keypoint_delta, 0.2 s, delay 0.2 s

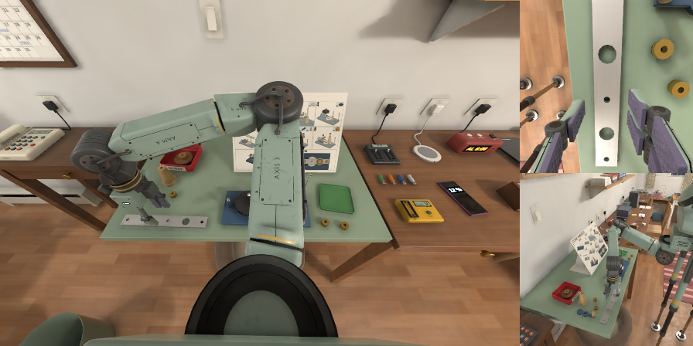R -313 476 256, 1 100 0, 3 0 100, 49. Base. Head 1 49. Camera 542, 0 75 66, 100 0 0

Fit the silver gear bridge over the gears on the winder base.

R499511500498500500498500500 E500500
